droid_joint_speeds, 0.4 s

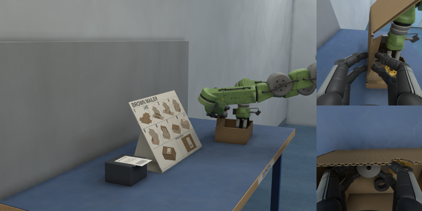R joints -23 -6 55 46 39 -117 -29, 486 -27 857, 1 0 -100, -2 100 0, 45, tips 18 -33 146, 18 28 145, -18 30 145, -18 -30 146. L joints 14 17 46 21 105 -122 31, 585 95 983, 2 -90 -44, -100 -2 0, 14, tips 19 20 144, 18 -10 144, -18 -12 145, -18 14 146. Torso joints 781. Base. Camera 135 1998 1350, 37 -91 -17, -93 -38 0

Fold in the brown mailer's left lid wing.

[0.00, 0.00, 0.00, 0.00, 0.00, 0.00, 0.00, 0.62, 0.000, 0.000, 0.000, 0.000, 0.000, 0.000, 0.000, 0.000, 0.000, 0.000, 0.000, 0.000, 0.18, 0.03, 0.06, -0.08, 0.03, -0.23, 0.06, 0.42, 0.000, 0.074, 0.006, 0.000, -0.090, 0.006, 0.000, -0.085, 0.005, 0.000, 0.060, 0.003, 0.000, 0.000, 0.000, 0.000]
